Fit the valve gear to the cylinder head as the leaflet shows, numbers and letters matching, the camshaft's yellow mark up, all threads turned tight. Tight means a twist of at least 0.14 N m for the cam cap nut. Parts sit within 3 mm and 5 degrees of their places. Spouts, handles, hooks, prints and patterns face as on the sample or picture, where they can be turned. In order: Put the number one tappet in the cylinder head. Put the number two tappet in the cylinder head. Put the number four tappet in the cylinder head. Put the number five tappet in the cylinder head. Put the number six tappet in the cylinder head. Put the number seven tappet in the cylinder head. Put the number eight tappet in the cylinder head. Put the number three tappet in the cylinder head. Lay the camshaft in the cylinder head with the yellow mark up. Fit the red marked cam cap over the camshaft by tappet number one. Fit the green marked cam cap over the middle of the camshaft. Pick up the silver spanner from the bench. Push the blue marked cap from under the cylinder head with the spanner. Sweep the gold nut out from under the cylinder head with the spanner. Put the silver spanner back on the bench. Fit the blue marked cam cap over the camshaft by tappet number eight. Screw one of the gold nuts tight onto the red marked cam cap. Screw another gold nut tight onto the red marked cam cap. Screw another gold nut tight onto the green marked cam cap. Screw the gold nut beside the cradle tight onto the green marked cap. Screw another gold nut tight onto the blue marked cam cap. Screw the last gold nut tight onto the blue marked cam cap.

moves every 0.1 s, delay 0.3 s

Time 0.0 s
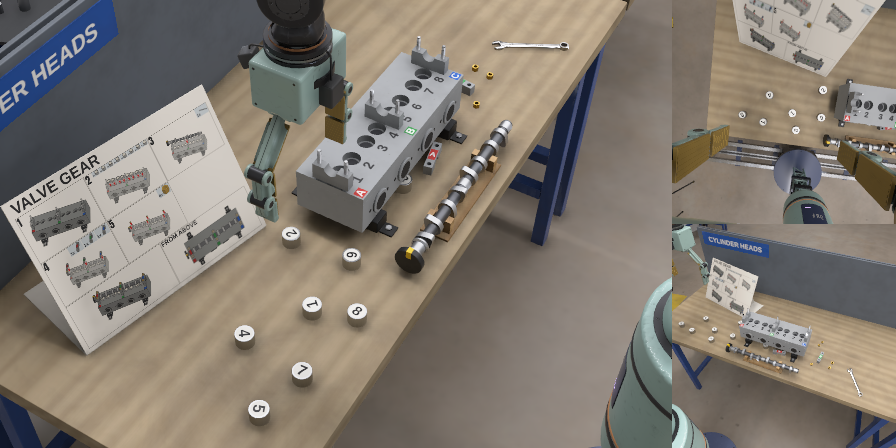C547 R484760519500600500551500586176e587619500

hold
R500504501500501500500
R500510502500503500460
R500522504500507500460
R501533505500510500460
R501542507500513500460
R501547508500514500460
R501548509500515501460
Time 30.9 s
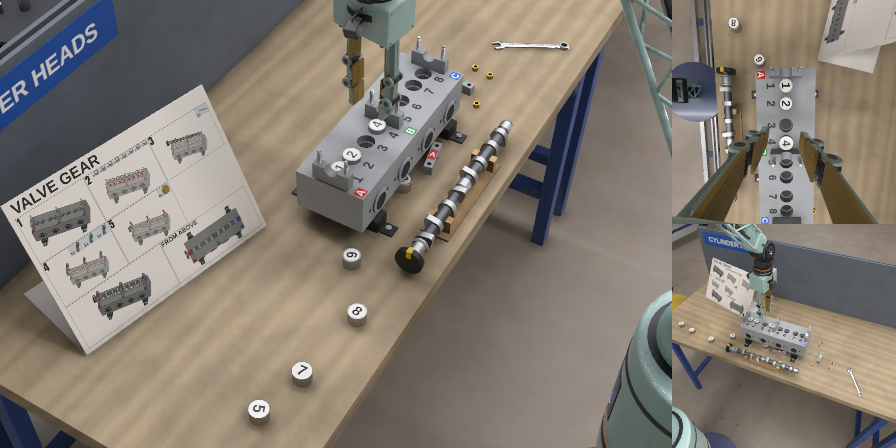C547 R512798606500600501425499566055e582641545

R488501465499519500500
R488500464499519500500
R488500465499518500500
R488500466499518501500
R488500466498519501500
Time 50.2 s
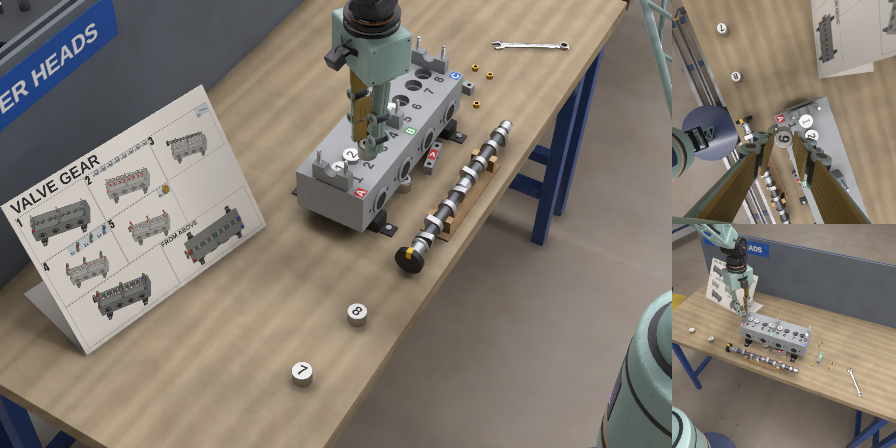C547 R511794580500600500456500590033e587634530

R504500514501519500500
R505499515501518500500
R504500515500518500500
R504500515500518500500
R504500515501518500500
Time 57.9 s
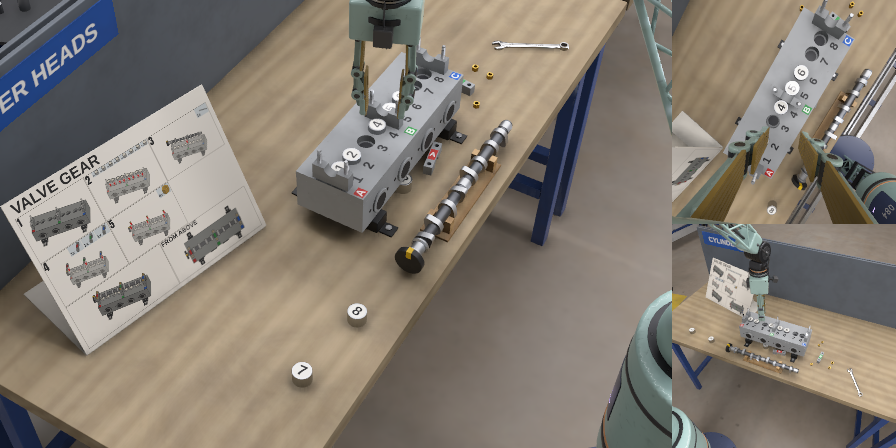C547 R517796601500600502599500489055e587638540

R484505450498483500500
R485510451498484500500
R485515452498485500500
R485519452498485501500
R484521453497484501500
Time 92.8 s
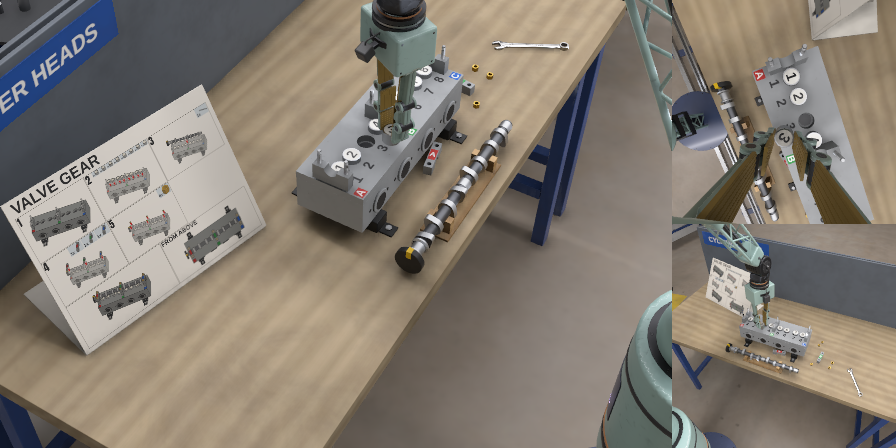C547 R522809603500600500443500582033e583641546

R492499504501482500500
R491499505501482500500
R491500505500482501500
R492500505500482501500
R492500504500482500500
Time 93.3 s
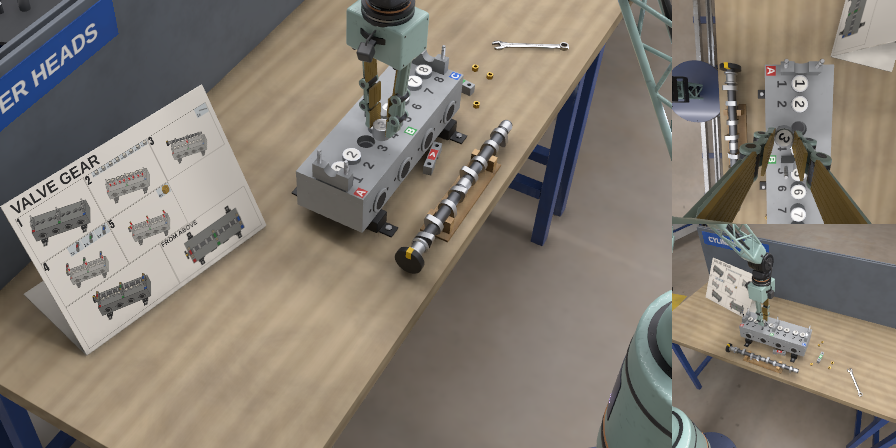C547 R517808605500600500418500557033e581643548

R491500504501482500500
R492502504501483500500
R494506503500486501500
R495510503500490501500
R497511502500494500500
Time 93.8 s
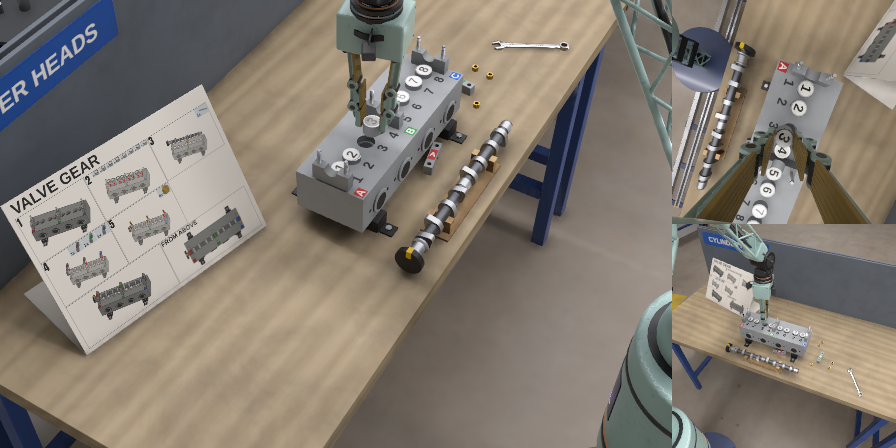C547 R513808608500600500403500525033e578645549

R499509501
hold
R500502500
hold
hold
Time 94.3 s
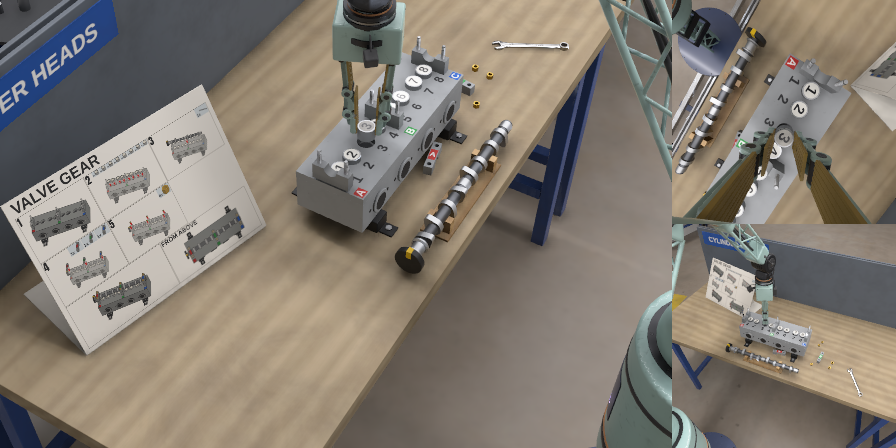C547 R511813609500600500401500512033e575648552

R500503499
R500506499
R500508499
R500507500
R500507500
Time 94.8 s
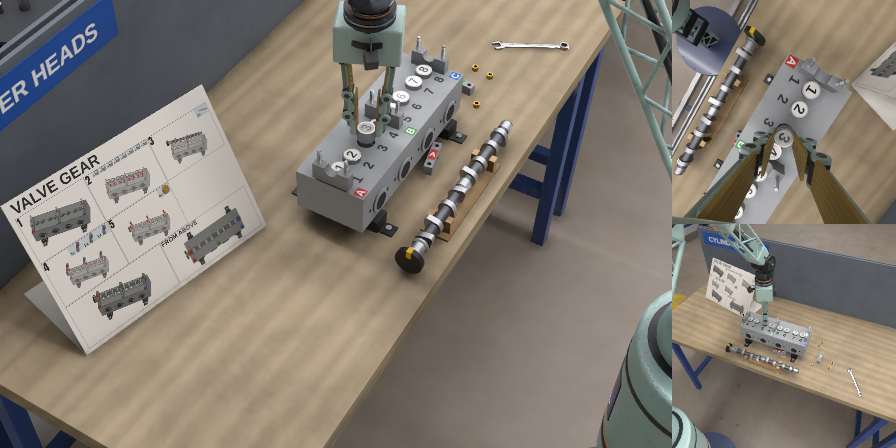C547 R511814609500600500401500512033e575648552

R500507500
R500507500
R500506500
hold
hold
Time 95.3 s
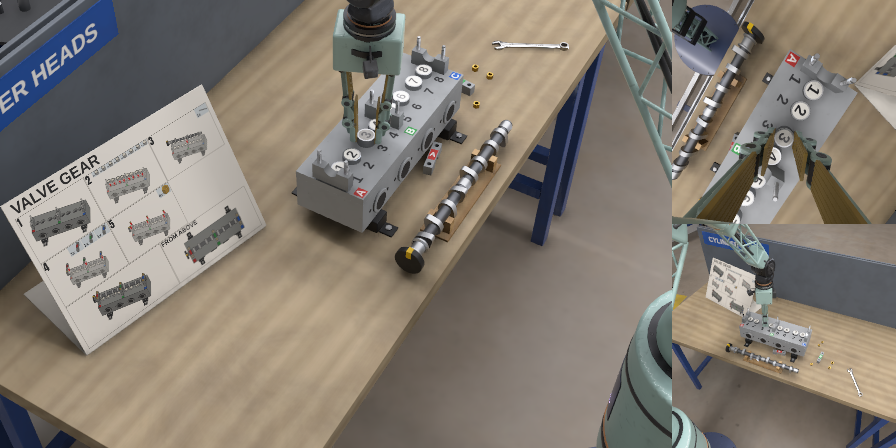C547 R511818609500600501401500512033e573650554

R500500500500500500511
R500499500
hold
hold
hold
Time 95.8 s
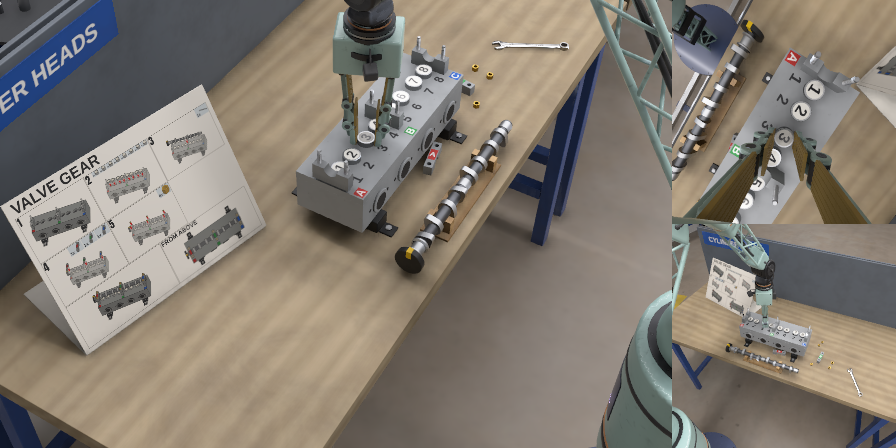C547 R511819609500600500401500512034e573650554

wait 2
R500495500
R502490499500500500512
R508486497500502500500
R516486494500504501500
R528490490500507501500
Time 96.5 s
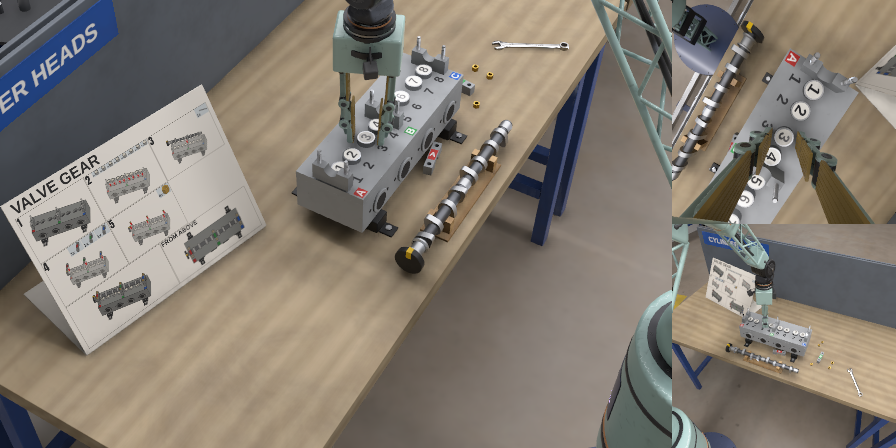C547 R511816609500600500401500512044e574649553

R538495487501510502500
R544501485501512502500
R547505483500513502500
R545512484500512501500
R542518485500511501500
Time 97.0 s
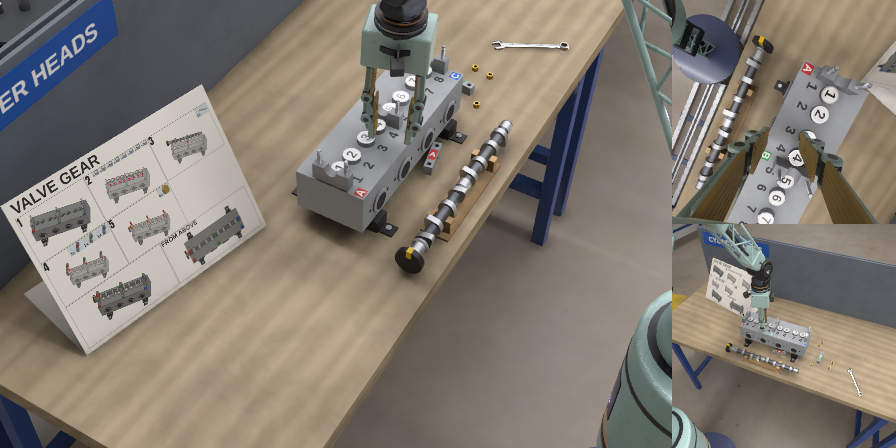C547 R527813603496600502404496527056e587640547

R538525486500510500500
R535529487500509500500
R526531490499507500500
R520529493499505500500
R511522496500503499500
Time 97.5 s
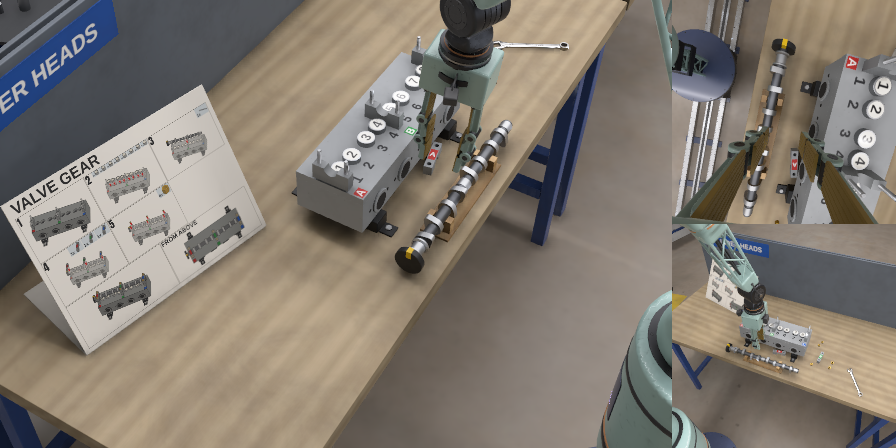C547 R550824595492600504412491546056e595637547

R504513498
R501506499
hold
hold
hold
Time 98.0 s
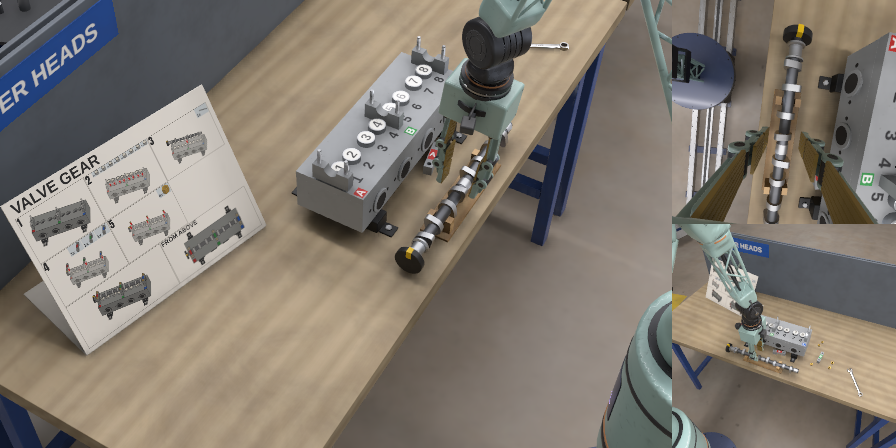C547 R555834593492600505414491551056e591641553

R499508501
R498515501
R498518501
R499516500
R499514500
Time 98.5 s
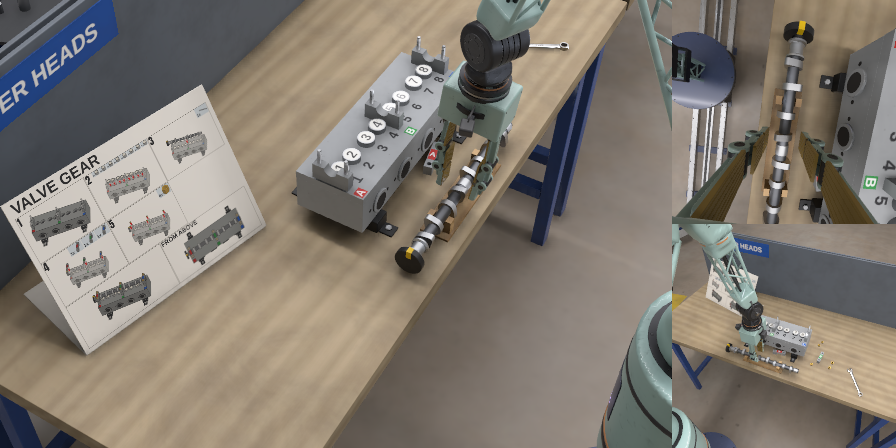C547 R555837593493600505414492551056e589643556

R499513500500500500460
R499508500500500500460
R500504500500500500460
R500501500500500500460
R500500500500500500461
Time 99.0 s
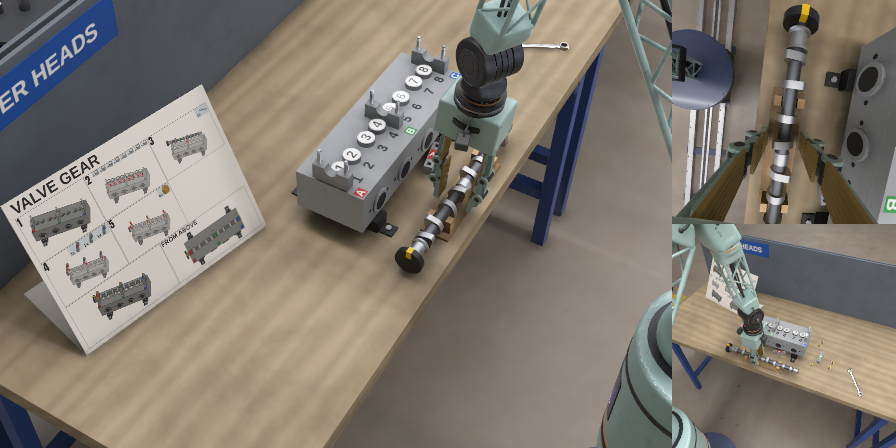C547 R554844593493600504414492551052e584648561

hold
hold
hold
hold
R500493500
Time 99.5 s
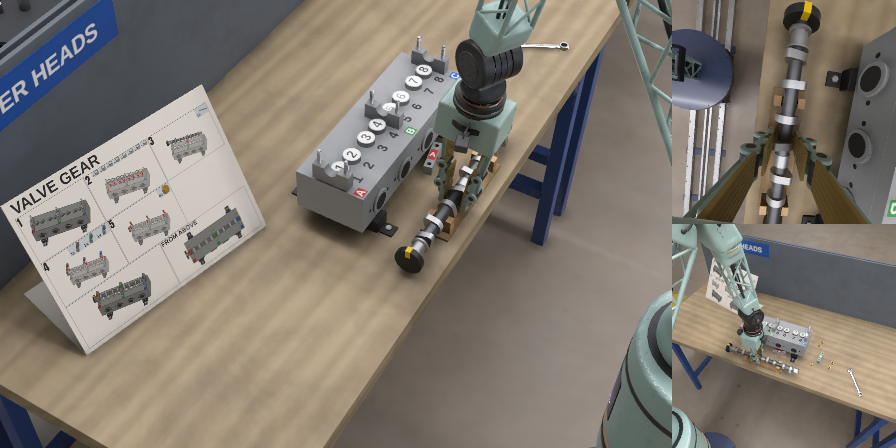C547 R554845593493600504414492551032e584648562

R500486501500500500500
R496472503
R492461505501500501500
R485449509502500501500
R478447514
R473449516502500502500
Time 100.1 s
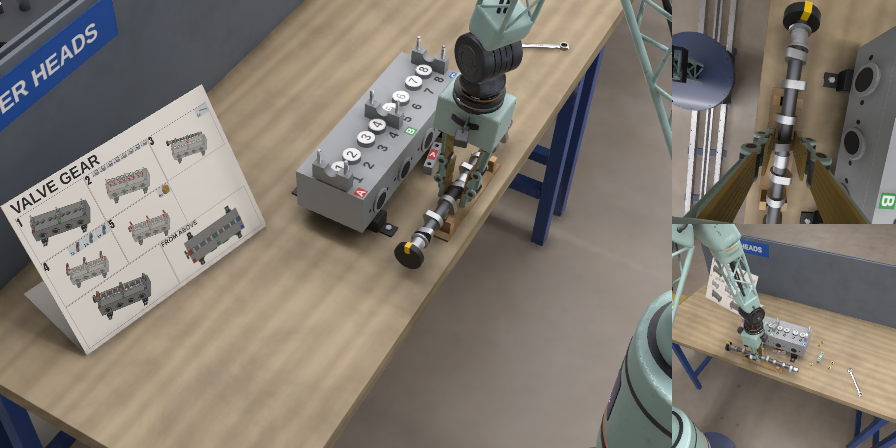C547 R553838594493600503414492551032e589643556

R471453518
R471452518503500503500
R470453518503500503500
R468458519503500503500
R464467522
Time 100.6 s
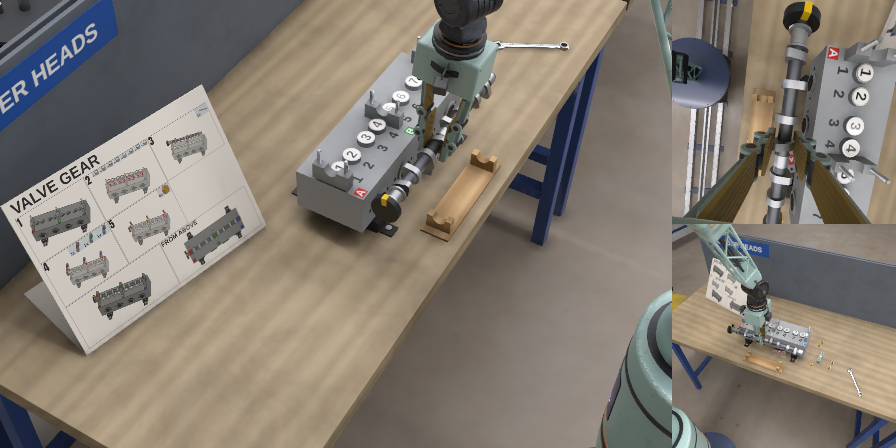C547 R540813601492600504415491551032e596635544

R462481523502500503500
R464495521
R476510515503499503500
R487517508503500503500
R495516502
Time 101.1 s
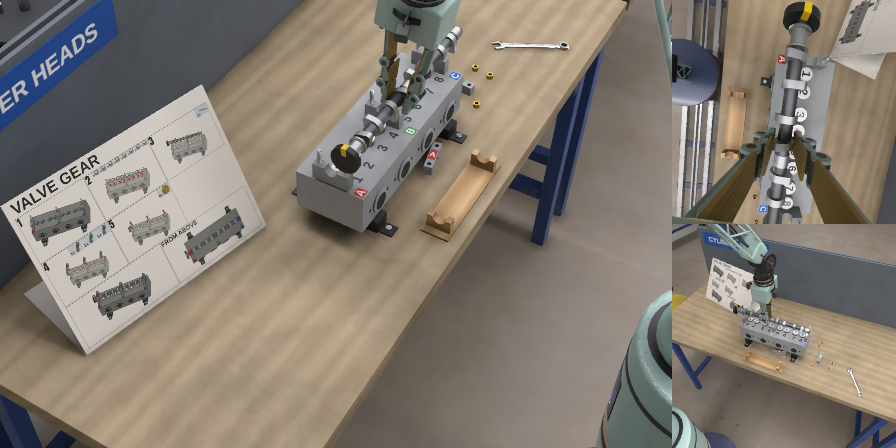C547 R521798613489599506415488551032e591638545

R500510499
R502503499
hold
hold
hold
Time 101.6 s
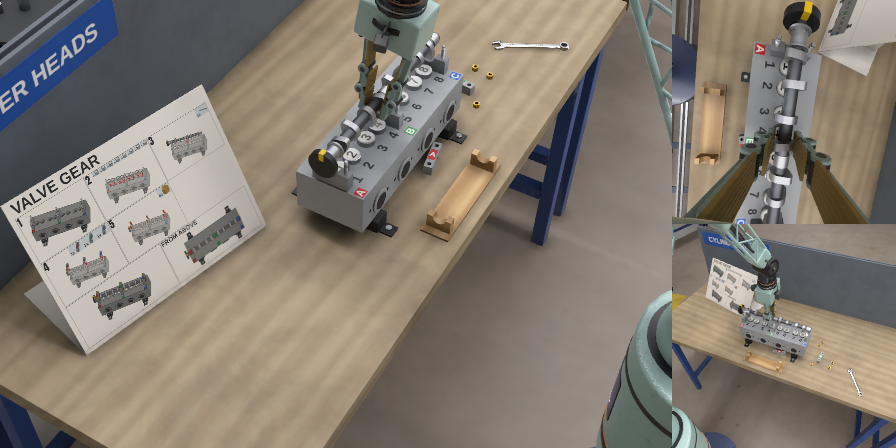C547 R516808616487599508415484551032e586641550

R500496499
R500499499500499500500
R500503499
R501505500
R501504499
R501503499501500500500
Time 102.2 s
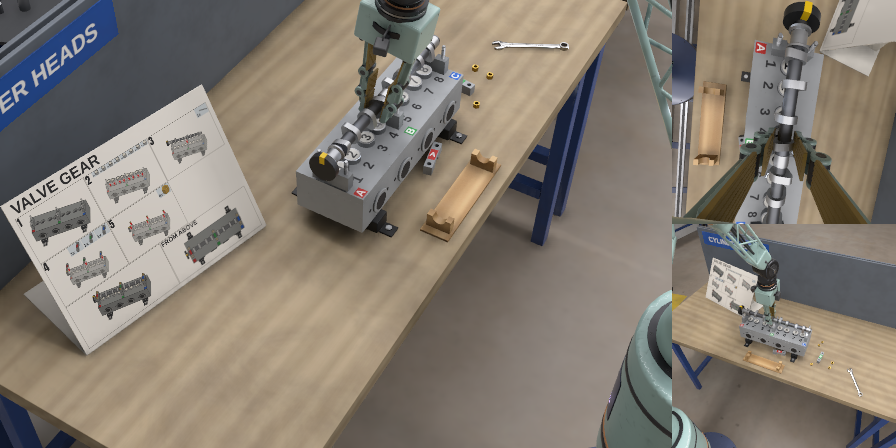C547 R516809616487599508415485550032e586642550

R501502499
R501501499
R500499500
R500498500
hold
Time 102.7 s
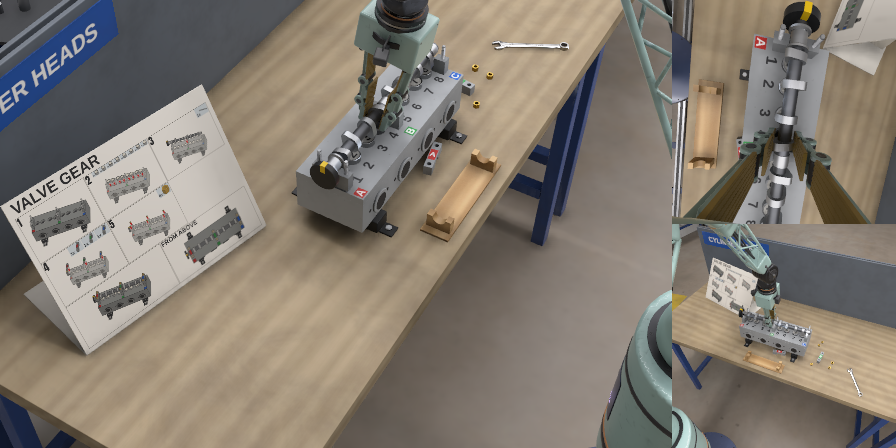C547 R516814616486599508415484550032e583644552

hold
hold
R500500500500500500511
R500499500
hold
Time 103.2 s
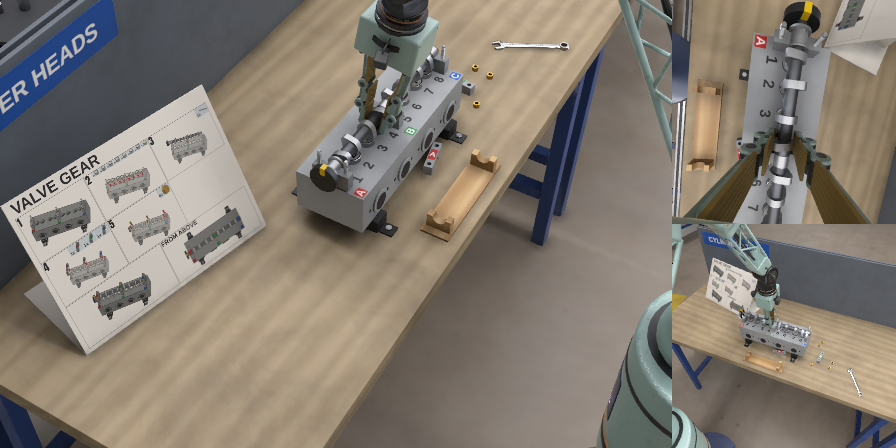C547 R516815616486599508415484550032e583644553

hold
hold
hold
hold
hold
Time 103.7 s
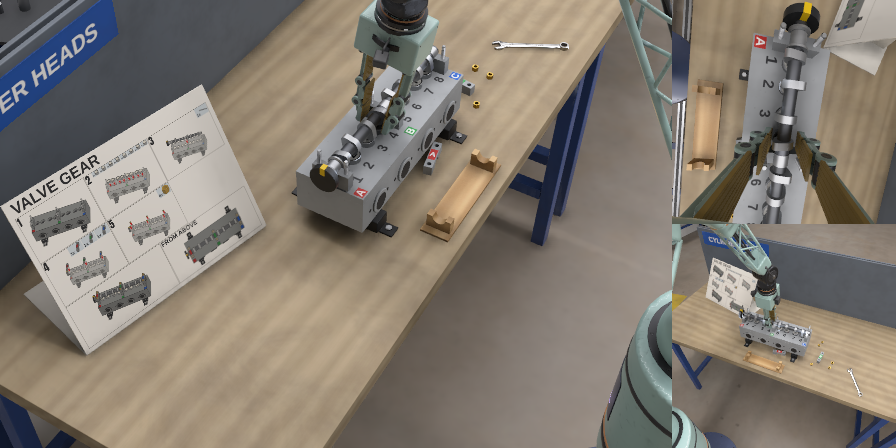C547 R516815616486599508415484550043e583644553

R501495500
R502489499
R504480498
R505475498500501501500
R509475499499505501500
R513480499498509501540
R516487500498513502540
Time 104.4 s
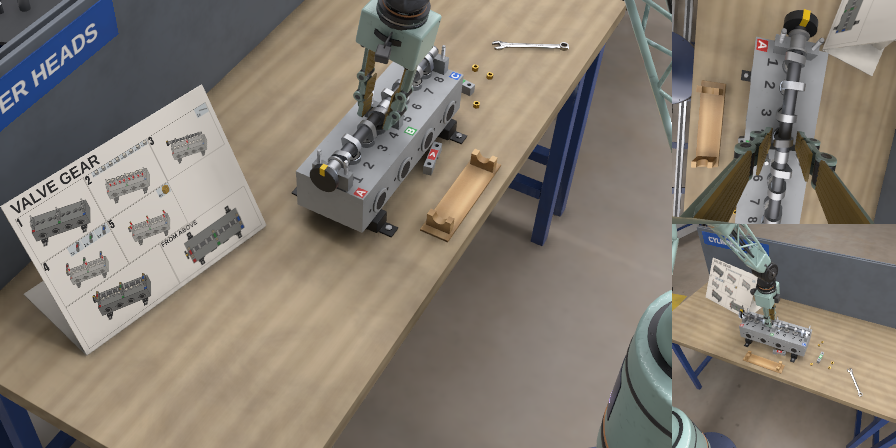C547 R517809615486599508415484550043e588640549

R520492501498516503540
R521495502497517504536
R521496502496518504500
R522496502496518503500
R521497502497517503500
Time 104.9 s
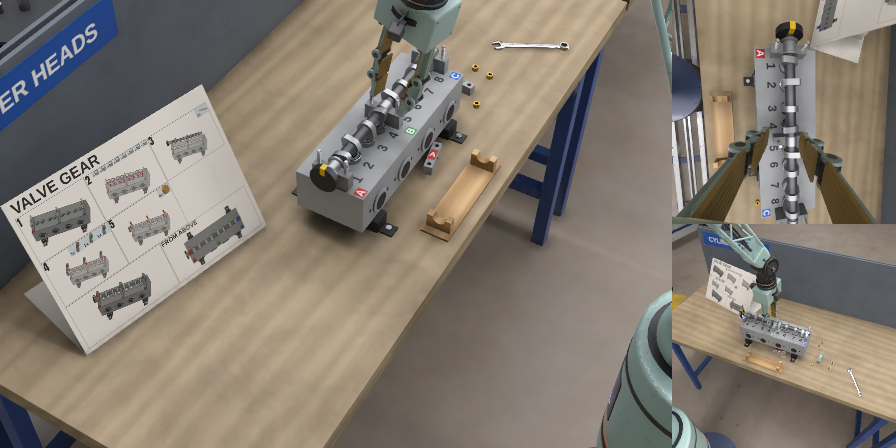C547 R525801615483598509430482569069e597635544

R521499501497518503500
R521503500496518503500
R521507502496518503500
R521510502496517503500
R522511501496517503500
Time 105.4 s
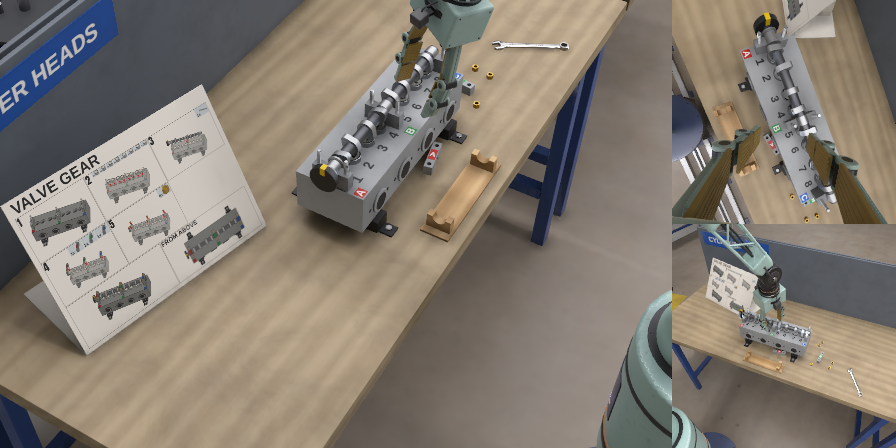C547 R537799616478597509459482589084e606632543

R521512502496517503500
R521512501496518504500
R521512502496518504500
R522512501496517503500
R521513501495517503500
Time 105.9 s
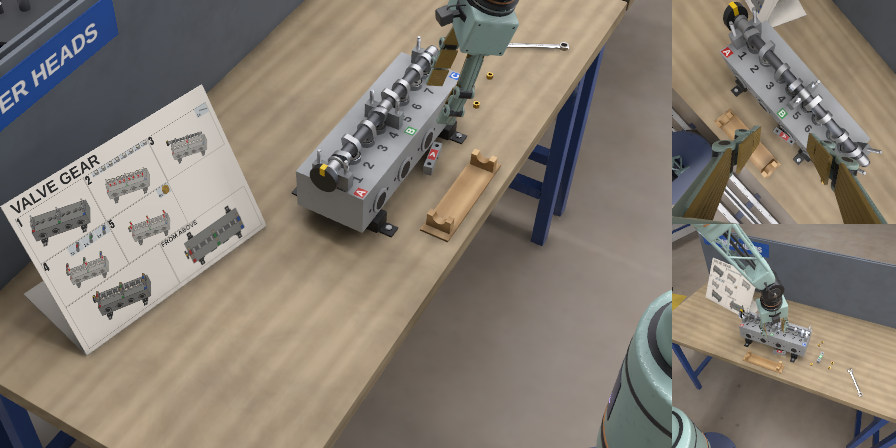C547 R548805617474596510492488599084e611632546

R519514502496516503500
R516516502496514503500
R508521502497511502500
R500526504498507501500
R493531504499503500500
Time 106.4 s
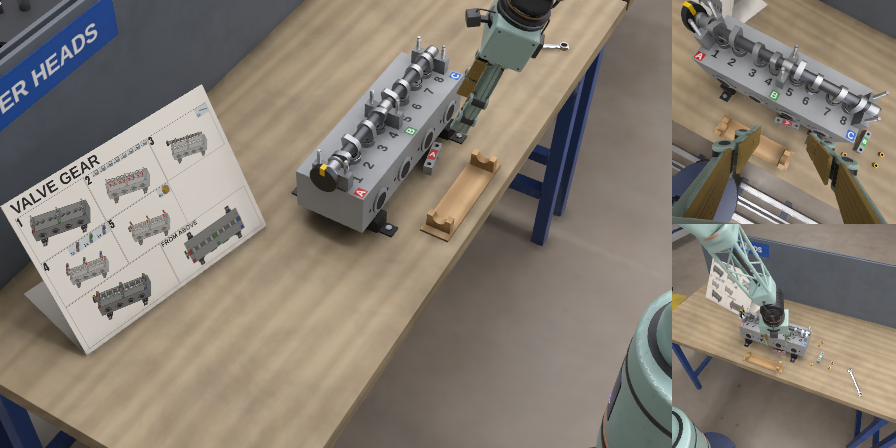C547 R559812618470595511524497597084e615633552

R489533505
R487532505
R489528505
R492519503
R494511502
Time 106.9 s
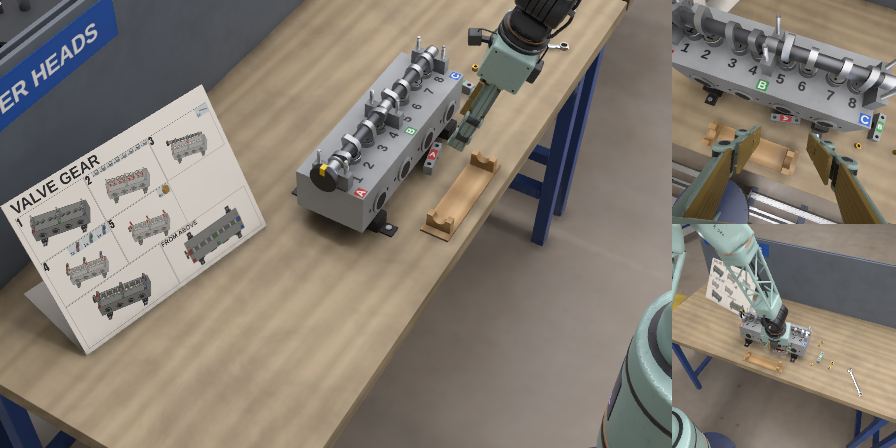C547 R558826620469594510533500594084e608641564

R498504501
hold
R500500500
hold
hold
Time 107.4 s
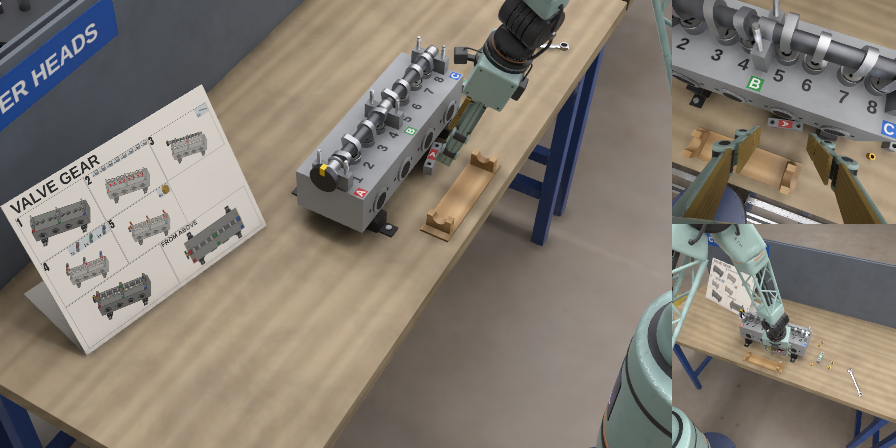C547 R554836621469595511533500594084e602647572

R497508501
R494517502
R493522503
R494518502
R495514502
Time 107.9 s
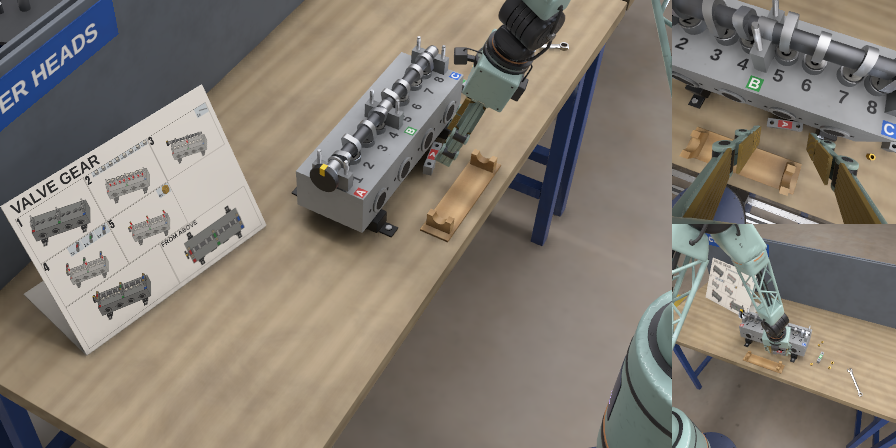C547 R553838622469594511533500594084e599650575

R496511502500501500460
R498506501500500500460
R498503501500500500460
R500500501500500500460
R500500501500500500490
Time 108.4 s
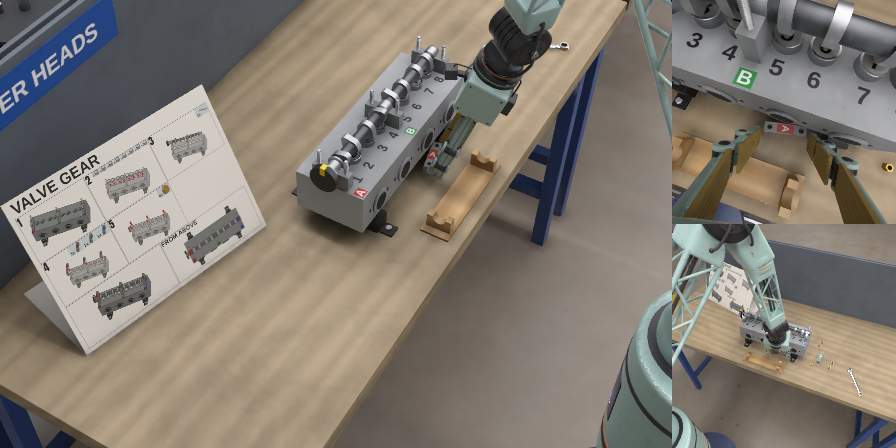C547 R551847623469595511534500594081e595655581

R500500501500500500490
R500500500500500500490
hold
hold
hold
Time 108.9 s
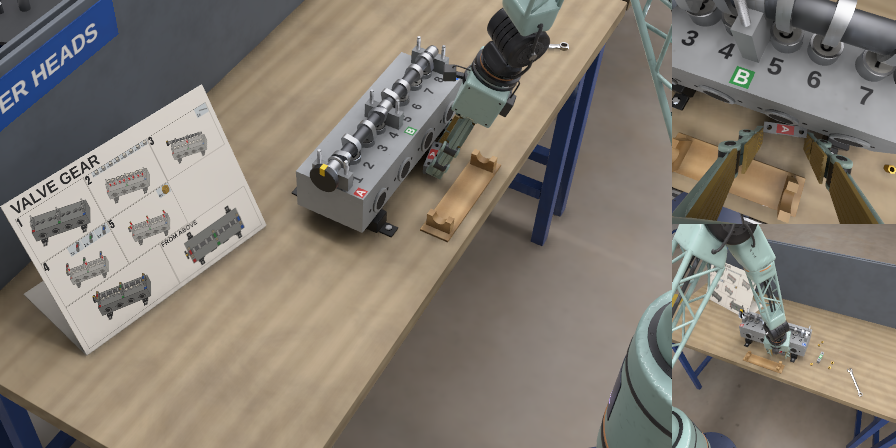C547 R550847623469595511533500594073e595656581

R501500499
R503500498
R506498496
R508496495
R507489494500499500500
R504482493500498499500
R501476492500497499500
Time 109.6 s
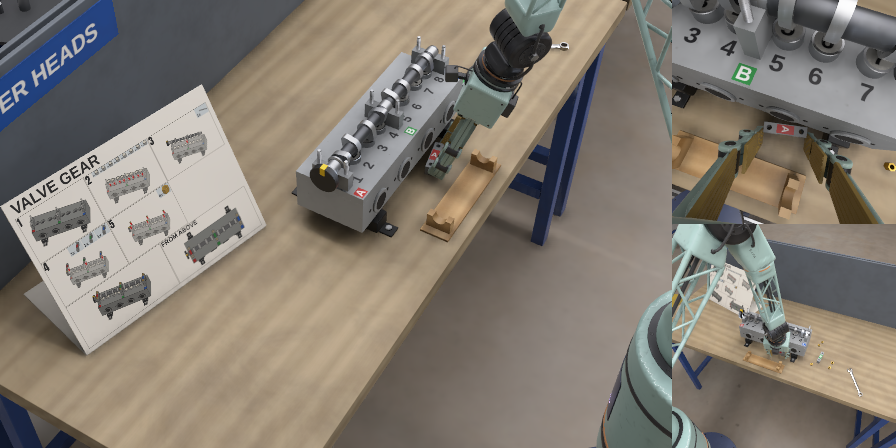C547 R552847622469595511533500594073e596654580

R499473493500496499500
R499471494500496499500
R498469494499496499500
R497468494499495499500
R497464494499495499500
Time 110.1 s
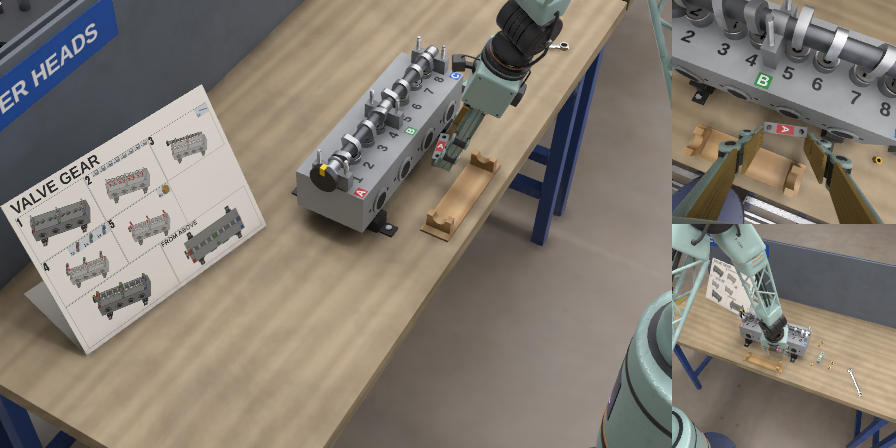C547 R553835618470595510528499596073e602645568

R496461493500494499500
R491460491500492499500
R485462490500489498500
R479465489499486498500
R474468488499484498500
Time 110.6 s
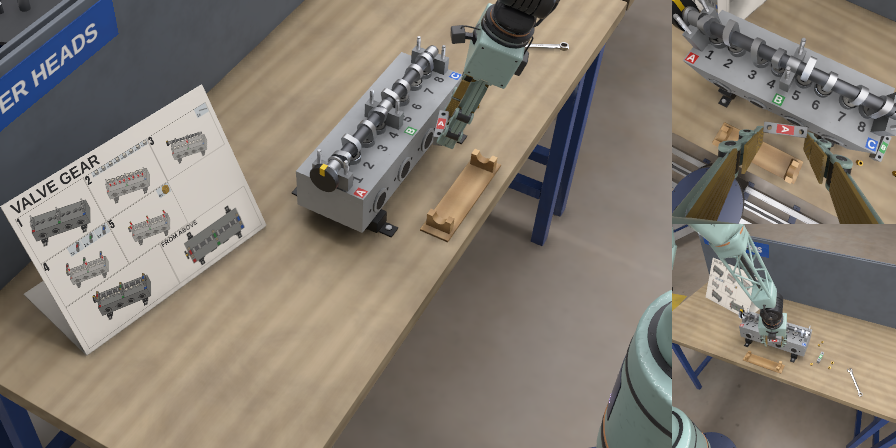C547 R551815615471595507519498598073e609634551

R472474487499483499500
R471480486499482500500
R471488486498482500500
R471495486498482500500
R472499486498482501500
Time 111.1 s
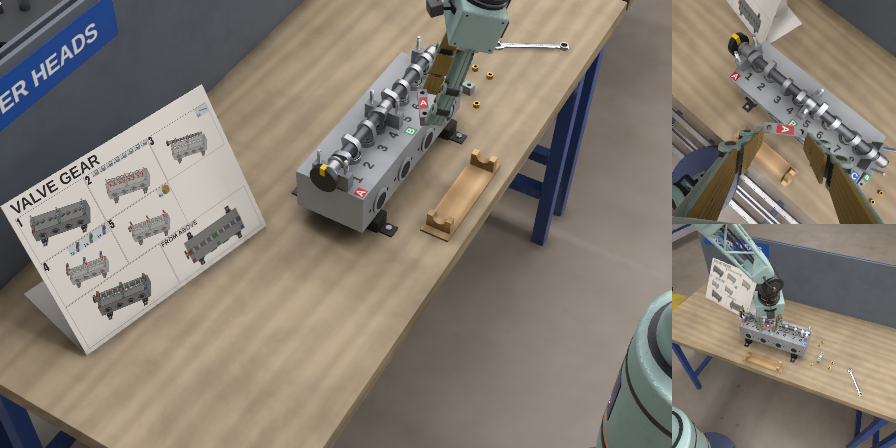C547 R539797608475597500491498600073e608631541

R473500485498482502500
R473501485498483502500
R472501486499483502500
R473500485498482502500
R473500486498482502500
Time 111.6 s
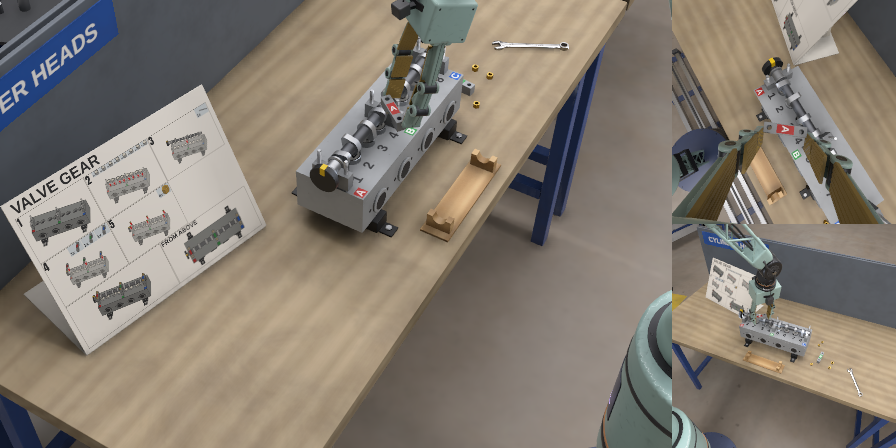C547 R524795600478597489458501591073e599634543

R473501486498483503500
R474500485498484503500
R474500486498484503500
R475501486497484503500
R479504489497486503500
